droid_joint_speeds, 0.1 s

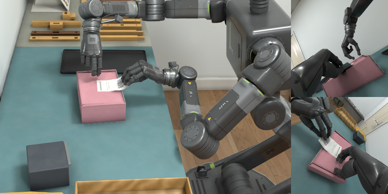R joints 87 22 -64 63 100 -81 -57, 598 -73 878, 4 0 -100, -6 100 -1, 22, tips 15 28 124, 24 65 125, 6 65 125, -10 40 66, -21 39 60. L joints 52 17 -84 118 -52 -94 78, 491 -11 874, 87 3 -50, -50 -1 -87, 0, tips 15 -40 124, 22 -51 126, 4 -52 125, -12 -49 121, -27 -49 109. Torso joints 193. Base. Camera 611 1386 1722, -12 -83 -55, -99 10 5

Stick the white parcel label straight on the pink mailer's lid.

[-0.12, 0.01, 0.04, 0.02, -0.07, 0.03, -0.03, 0.77, 0.000, 0.000, 0.000, 0.000, 0.000, 0.000, 0.000, 0.000, 0.000, 0.000, 0.000, 0.000, 0.000, 0.000, 0.000, 0.00, -0.01, 0.01, -0.02, 0.01, 0.01, 0.01, 1.00, 0.000, 0.000, 0.000, 0.000, 0.000, 0.000, 0.000, 0.000, 0.000, 0.000, 0.000, 0.000, 0.000, 0.000, 0.000, 0.008, 0.000, 0.000, 0.00]
